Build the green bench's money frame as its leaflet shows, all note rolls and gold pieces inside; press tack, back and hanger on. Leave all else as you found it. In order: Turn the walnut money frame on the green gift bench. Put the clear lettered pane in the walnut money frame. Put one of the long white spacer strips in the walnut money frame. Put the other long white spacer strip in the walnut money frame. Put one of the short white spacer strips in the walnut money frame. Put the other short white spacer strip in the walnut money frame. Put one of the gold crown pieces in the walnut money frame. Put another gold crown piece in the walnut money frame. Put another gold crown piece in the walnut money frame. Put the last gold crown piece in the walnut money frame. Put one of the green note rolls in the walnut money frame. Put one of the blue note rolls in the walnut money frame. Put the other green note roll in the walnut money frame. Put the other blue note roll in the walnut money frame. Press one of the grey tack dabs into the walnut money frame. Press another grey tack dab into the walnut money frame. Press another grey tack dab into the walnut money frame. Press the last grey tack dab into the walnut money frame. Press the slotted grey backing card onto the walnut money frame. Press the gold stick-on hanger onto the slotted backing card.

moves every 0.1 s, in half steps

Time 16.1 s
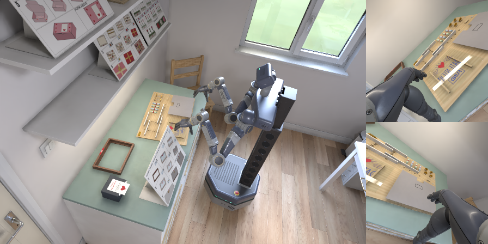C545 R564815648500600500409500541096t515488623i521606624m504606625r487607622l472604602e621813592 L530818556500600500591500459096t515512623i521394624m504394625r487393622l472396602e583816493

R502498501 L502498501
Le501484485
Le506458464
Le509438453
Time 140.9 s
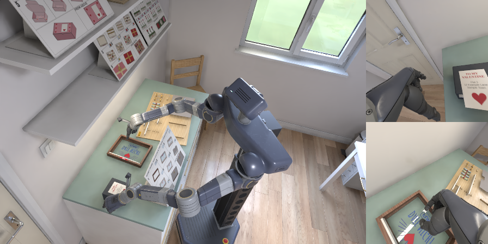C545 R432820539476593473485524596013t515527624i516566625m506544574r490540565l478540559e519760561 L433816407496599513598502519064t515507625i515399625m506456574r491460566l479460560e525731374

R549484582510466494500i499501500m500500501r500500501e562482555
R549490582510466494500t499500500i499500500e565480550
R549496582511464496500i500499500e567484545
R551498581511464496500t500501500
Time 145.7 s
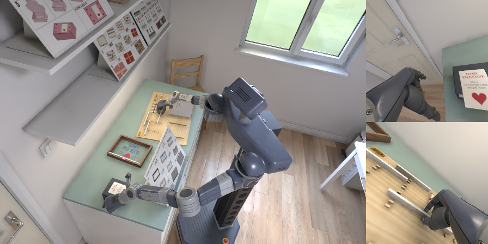C545 R483844626495600501402495517000t515537625i516557626m506544574r490540566l478540559e563764575 L433816407496599513598502519064t515507625i515399625m506456574r491460566l479460560e525731374

Rt500505500i501495500
Ri500496500
Rt500505498i500496498
Rt500509496i501492496m500500497r500500497l501500498
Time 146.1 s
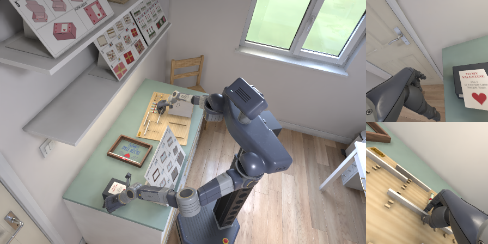C545 R483844626495600501402495517000t515538625i516556626m506544574r490540566l478540559e563763575 L433816407496599513598502519064t515507625i515399625m506456574r491460566l479460560e525731374

Rt501509496i502491496
Rt501509497m500500497r500500497l501500497
Rm500500497r500500497
Rm500500497l500500498
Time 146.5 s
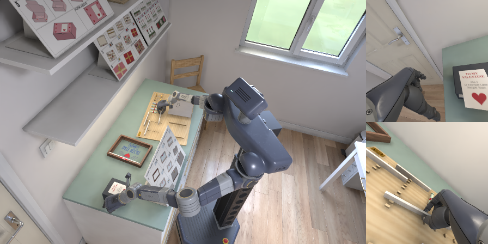C545 R483844626495600501402495517000t515539624i517555625m506544570r490540562l479540556e563764575 L433816407496599513598502519064t515507625i515399625m506456574r491460566l479460560e525731374

Rm500500497r500500497l500500498
hold
R501496498i501491497m500500497r500501497l500501498 L503496499
R501486498 L503480499
R503476499m500500497r500501498l500501498 L503460499
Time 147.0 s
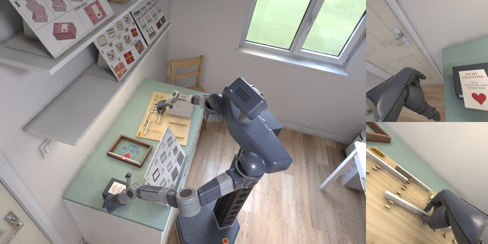C545 R483843626495600501402495517000t515539624i516555625m506544566r490541558l478541553e563763575 L433814408496599513598502519064t515507625i515399625m506456574r491460566l479460560e525730373

R503466499 L504434497
R501458494500498500500e515472514 L504412500e508450488
R491460473501490498500t502509497m500501498r500501499l500501499 L503400499e510444489
R479472452500482496500 L503394499e511444492
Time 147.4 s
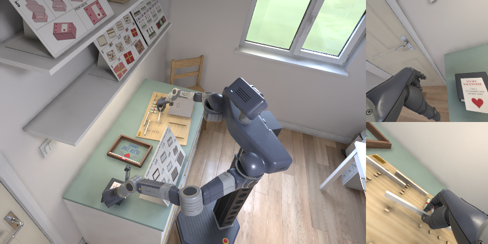C545 R482836624495600501401495514000t515539624i516555625m507544564r490541557l478541552e567758578 L433797407495599513598502519064t515507625i515399625m506456574r491460566l479460560e527720370

R466482429499476493500 L503394499e513450493
R460486415502470492500r499501499 L503394499e513452495
R457488407502466492500 L503394499e512456499
R456488409500466491500 L503394499e512456504
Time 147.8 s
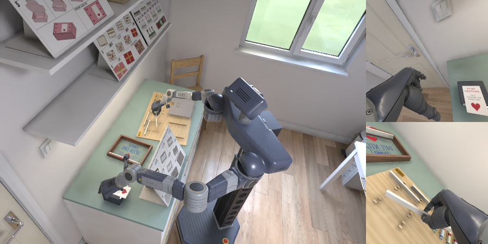C545 R473833607501600502400501492000t515539624i516555625m507545563r490542556l478542551e564754580 L433774408495599513598502519064t515507625i515399625m506456574r491460566l479460560e530709369

R456490409499468493500 L504398497e511460505
R459492408502468492500 L504406497e507466508
R458492410504466493500 L503428499e504474511
R457494407502466492500 L503450499
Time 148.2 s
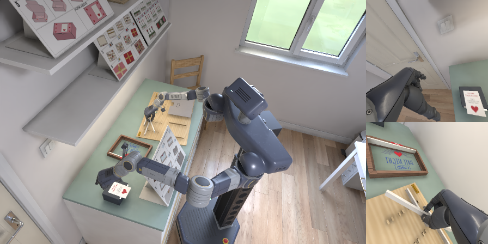C545 R464831587507600504406508467000t515539624i516555625m507545563r490542556l478542551e554751580 L433754407495599513598502519064t515507625i515399625m506456574r491460566l479460560e532700370

R457498407502468492500 L503474499
R457498407504468493500
R457500407505466494500e427492481
R457502407504466496500e425492476
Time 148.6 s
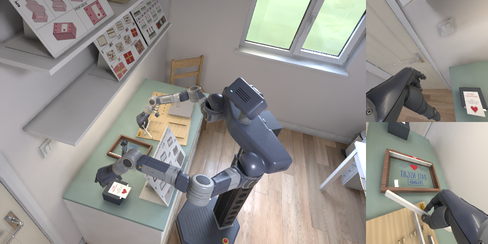C545 R454832567511599509418514445000t515539624i516555625m507545563r490542556l478542551e540750577 L433751408496599513598502519064t515507625i515399625m506456574r491460566l479460560e533699370

R458502410504468496500
R459502408505468494500
R460504411505468494500
R465504418504472496500
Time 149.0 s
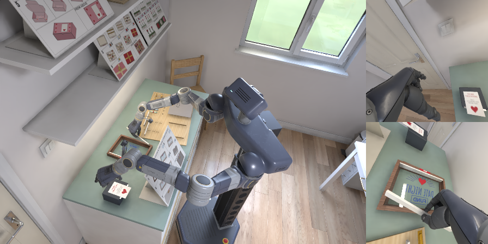C545 R444833547513598516435520427000t515539624i516555625m507545563r490542556l478542551e524750569 L433751408496599513598502519064t515507625i515399625m506456574r491460566l479460560e533699370

R473502437504478497500
R483500458504486497500e458496468
R495498479501494498500
hold
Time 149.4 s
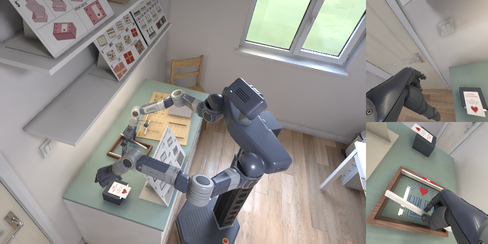C545 R439833538513597520444524420000t515539624i516555625m507545563r490542556l478542551e516749563 L433751407496599513598502519064t515507625i515399625m506456574r491460566l479460560e533699370

hold
R503498499
hold
hold
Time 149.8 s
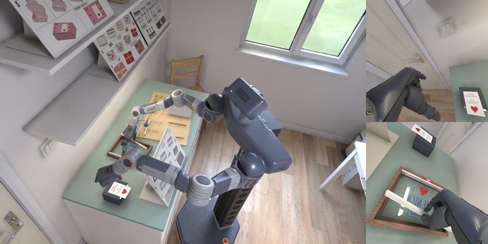C545 R439833538513597519444523420000t515539624i516555625m507545563r490542556l478542551e516749563 L433751408496599513598502519064t515507625i515399625m506456574r491460566l479460560e533699370

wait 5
R504498500
hold
R503498499
hold
hold
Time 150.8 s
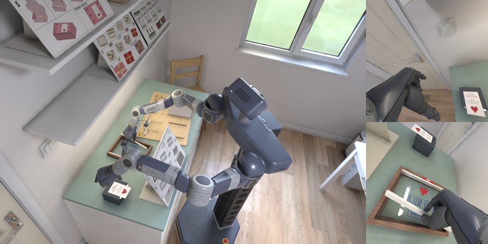C545 R439833538513597519444523420000t515539624i516555625m507545563r490542556l478542551e516749563 L433751408496599513598502519064t515507625i515399625m506456574r491460566l479460560e533699370

R499510497502504501500
R496524496504508502500
R496530494502508501500
R500528496502504501500
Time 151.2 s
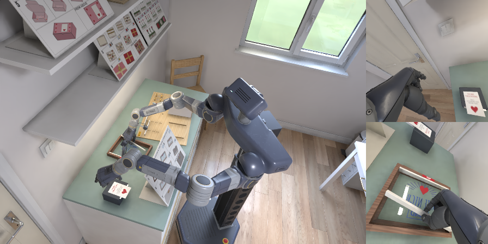C545 R438839537514597520440524424000t515539624i516555625m507545563r490542556l478542551e515752561 L433751408496599513598502519064t515507625i515399625m506456574r491460566l479460560e533699370

R503528499504500500500
R503524504505496498500
R505516507510488494500
R508508511518480491500
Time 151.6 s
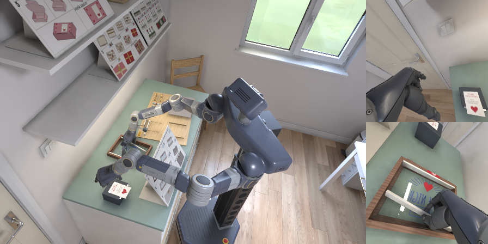C545 R439844539516595527446531422000t515539624i516555625m507545563r490542556l478542551e513754558 L433751408496599513598502519064t515507625i515399625m506456574r491460566l479460560e533699370

R508504511521478488500
R507502508523480489500
R508502506525482490500e467484468
R508502506525486490500
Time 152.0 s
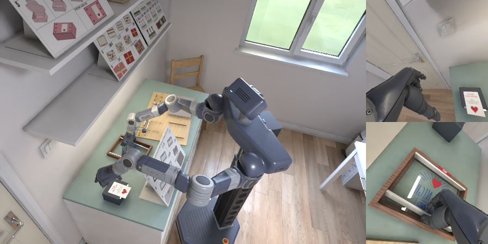C545 R440845542518587546461549422000t515539624i516555625m507545563r490542556l478542551e506752552 L433751408496599513598502519064t515507625i515399625m506456574r491460566l479460560e533699370

R504500504520490492500
R504500500512492495500t501507498i501493498
Rt500502499i500498499
R504496500t500499500i500501500
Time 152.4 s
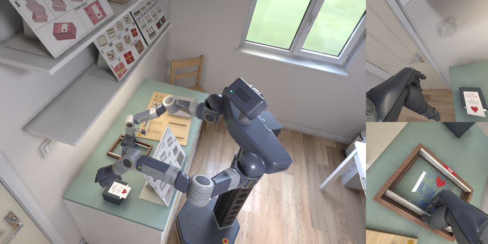C545 R440845543519583553466556424000t515538624i516556625m507545563r490542556l478542551e503751548 L433751407496599513598502519064t515507625i515399625m506456574r491460566l479460560e533699370

R506494501t500498500i500502500
R505492503t500497500i500503500
R505488503t500495500i499504500
R505488503t500494500m500500502r500499502l500499501
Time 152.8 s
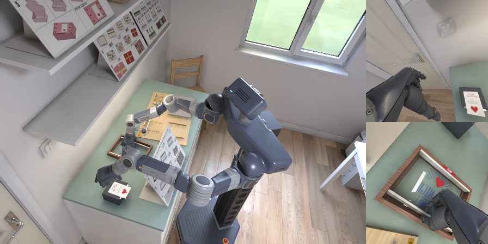C545 R441843543519583553466556424001t515537624i516560625m507545563r490542556l478542551e504750549 L433751408496599513598502519064t515507625i515399625m506456574r491460566l479460560e533699370

R506494505t500492500i499504500m500497504r501497503l501498505
R507498508t500491501m500499507r500498506l500499504
R507500508t500495501i500502500m500500504l501498503
R505502507t500499500m500500503r500500503l501498503
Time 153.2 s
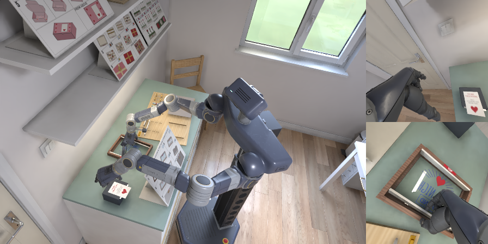C545 R442844545519583553466556424011t515528625i515563626m507544569r490540562l478540556e505750551 L433751408496599513598502519064t515507625i515399625m506456574r491460566l479460560e533699370

R505500507t500501500m500501504r500500502
R506496505t500502500r500500502l500500503
R505496507m499501503r500500502
R505496507m499500502r500500502
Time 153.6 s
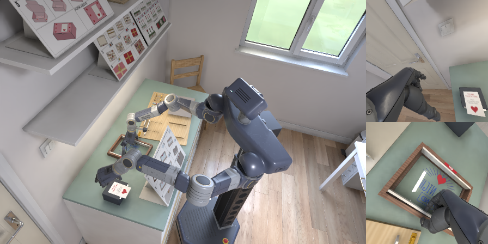C545 R442844547519583553466556424009t515530625i515564626m506544573r490540564l478539559e506750552 L433751408496599513598502519064t515507625i515399625m506456574r491460566l479460560e533699370

Rr500500502
hold
R500494491m500500501
R498488486
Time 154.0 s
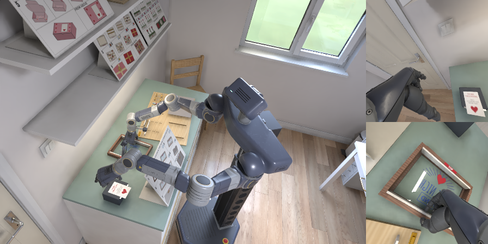C545 R442843546519583553466556424009t515530625i516564626m506544574r490540566l478539559e506750552 L433751408496599513598502519064t515507625i515399625m506456574r491460566l479460560e533699370

R500476487
R502466492
R504468497
R504474500
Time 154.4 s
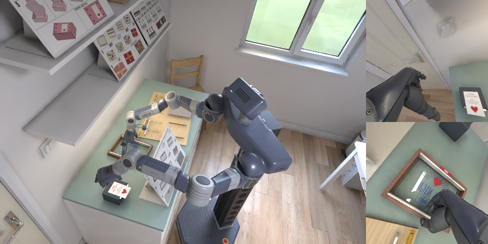C545 R442837545519583553466556424009t515530625i516564626m506544574r490540566l478539559e506746554 L433751408496599513598502519064t515507625i515399625m506456574r491460566l479460560e533699370

R503484499
hold
hold
hold
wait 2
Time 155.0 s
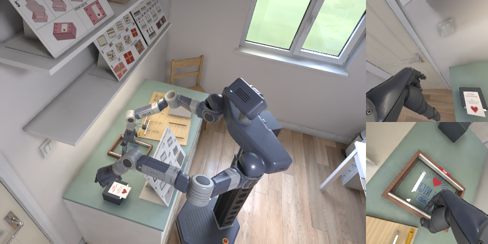C545 R442836545519583553466556424009t515530625i516564626m506544574r490540566l478539559e506745554 L433751408496599513598502519064t515507625i515399625m506456574r491460566l479460560e533699370

hold
R504494497499508502500e498492499
R504490496495518506500
R504486493491526509500
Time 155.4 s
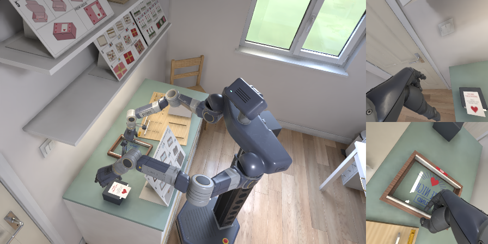C545 R442835544521585549458553426009t515530625i516564626m506544574r490540566l478539559e507744556 L433751407496599513598502519064t515507625i515399625m506456574r491460566l479460560e533699370

R504486491488530510500
R504486491488532512500
R506486492488532512500
R506484492488532512500e523490525
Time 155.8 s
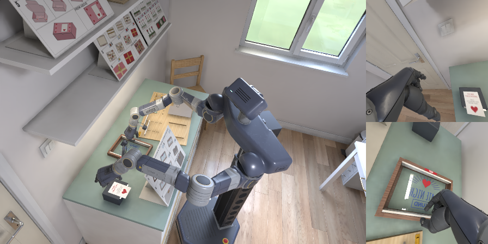C545 R442832542524591535437542434009t515530625i516564626m506544574r490540566l478539559e512743562 L433751408496599513598502519064t515507625i515399625m506456574r491460566l479460560e533699370

R506484492488534514500e525490526
R506486492488534514500e526494524
R506488492489532513500e523492521
R506486492491532513500e520488519
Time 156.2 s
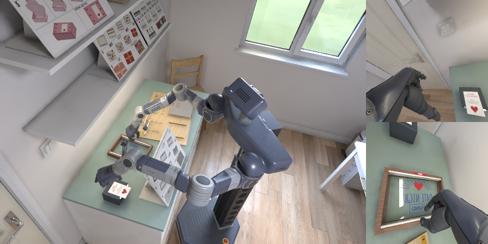C545 R443830540521595521419529450009t515530625i516564626m506544574r490540566l478539559e518740568 L433751408496599513598502519064t515507625i515399625m506456574r491460566l479460560e533699370

R507486490490532515500e518484518
R507486490490532515500e519486516
R507486490491534513500
R507486490493534514500
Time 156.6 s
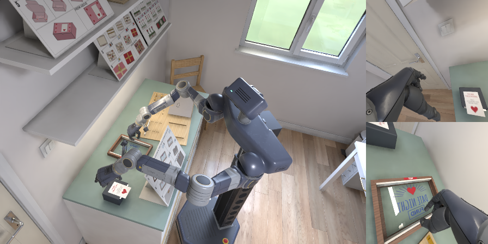C545 R444827538514598510406517470009t515530625i516564626m506544574r490540566l478539559e523737572 L433751408496599513598502519064t515507625i515399625m506456574r491460566l479460560e533699370

R507488490492534516500
R507488490494534517500
R508488488495534515500
R508488488495532515500
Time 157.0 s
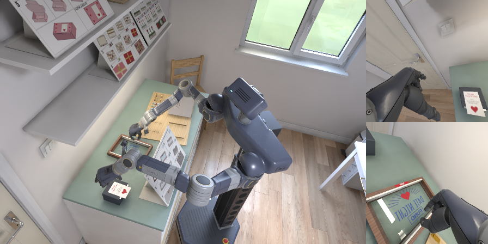C545 R445825535504600503400504494009t515530625i516564626m506544574r490540566l478539559e527736575 L433751408496599513598502519064t515507625i515399625m506456574r491460566l479460560e533699370

R507490490495532515500
R506490492496528513500
R505492494496522512500
R502494496499512506500
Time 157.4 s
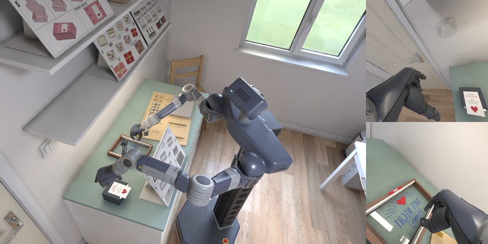C545 R445824534495600500401495513009t515530625i516564626m506544574r490540566l478539559e533746576 L433751408496599513598502519064t515507625i515399625m506456574r491460566l479460560e533699370

hold
hold
hold
B500499500
B496493500
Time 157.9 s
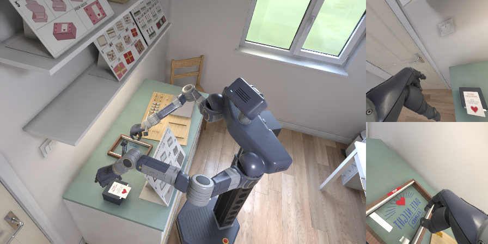C545 R445823534495600500401495513009t515530625i516564626m506544574r490540566l478539559e533746576 L433751408496599513598502519064t515507625i515399625m506456574r491460566l479460560e533699371

B489482499
B482470498
B476460497
R505502512 B472453496
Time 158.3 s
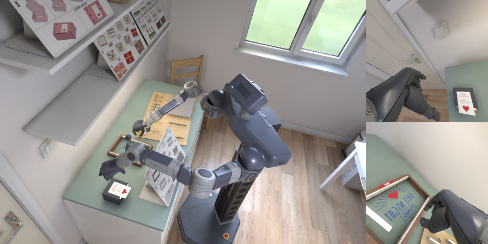C545 R449823547495600501401495514009t515530625i516564626m506544574r490540566l478539559e538746589 L436751420496599514598502519064t515507625i515399625m506456574r491460566l479460560e536699384

B470449496
B470450497
B473454497
B477462497
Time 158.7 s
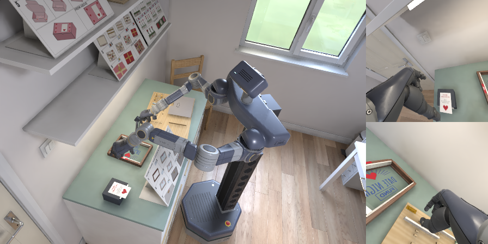C545 R457824575495600500401495515009t515530625i516564626m506544574r490540566l478539559e546747614 L443751449496599513598502517064t515507625i515399625m506456574r491460566l479460560e542699409

R502496492 B483472498
B490484499
hold
hold
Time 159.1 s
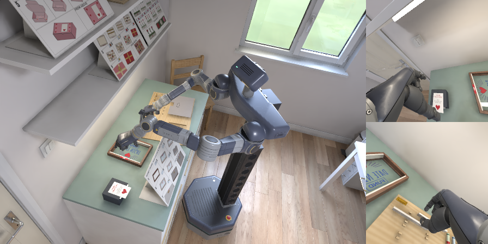C545 R460824585495600500401495515009t515530625i516564626m506544574r490540566l478539559e549747624 L445751459496599513599502517064t515507625i515399625m506456574r491460566l479460560e544700419

hold
hold
hold
hold
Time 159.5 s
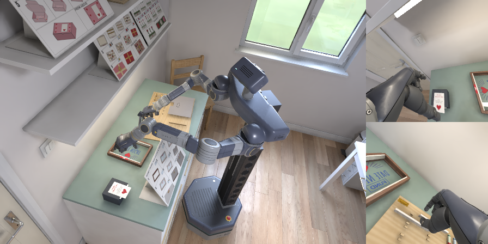C545 R459823583495600501401495515009t515530625i516564626m506544574r490540566l478539559e549747623 L445751457496599513599502517064t515507625i515399625m506456574r491460566l479460560e544699418

hold
hold
hold
hold
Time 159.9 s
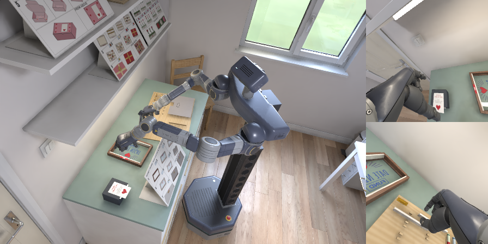C545 R460824584495600500401495515009t515530625i516564626m506544574r490540566l478539559e549747624 L445751458496599513599502517064t515507625i515399625m506456574r491460566l479460560e544699419

R503510499
R504524502
R503540504
R502548501
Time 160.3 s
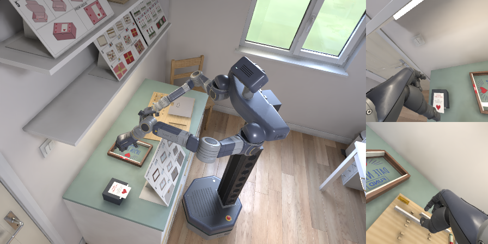C545 R460829584495600500401495515009t515530625i516564626m506544574r490540566l478539559e549750622 L445751458496599513599502517064t515507625i515399625m506456574r491460566l479460560e544699418

R502542501500502500500
R503528499e494516490
R503514499
hold
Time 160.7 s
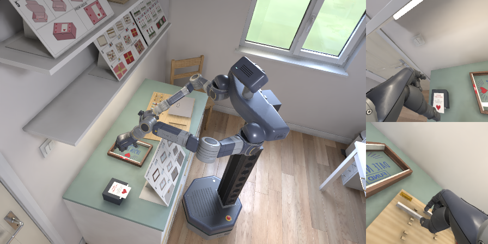C545 R459836584495600500401495516009t515530625i516564626m506544574r490540566l478539559e549754621 L445751458496599513599502517064t515507625i515399625m506456574r491460566l479460560e544699418

hold
hold
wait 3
R503508499
R503520499
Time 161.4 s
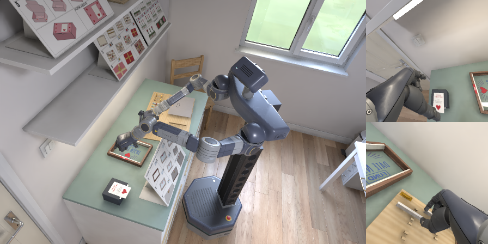C545 R459837584495600500401495516009t515530625i516564626m506544574r490540566l478539559e549755620 L445751458496599513599502517064t515507625i515399625m506456574r491460566l479460560e544699418

R501526498
R500524500502498501500
R501522498
R503518499
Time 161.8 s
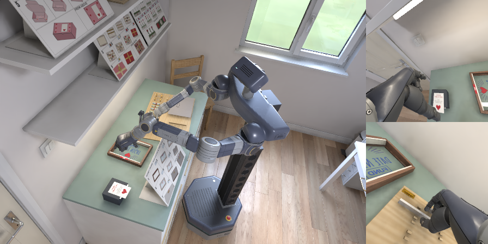C545 R459843584495600501401495515009t515530625i516564626m506544574r490540566l478539559e549759618 L445751458496599513599502517064t515507625i515399625m506456574r491460566l479460560e544699418

hold
R503500499
hold
Rt500505500i500495500
hold
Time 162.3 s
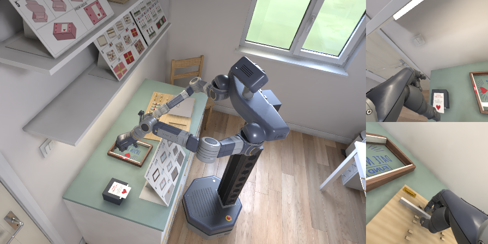C545 R459844584495600501401495515008t515531625i516563626m506544574r490540566l478539559e549760618 L445751458496599513599502517064t515507625i515399625m506456574r491460566l479460560e544699418

Rt500505500i501494500
Rt500505500i501494500
Rt500505500i501494500
Rt499505500i500494500
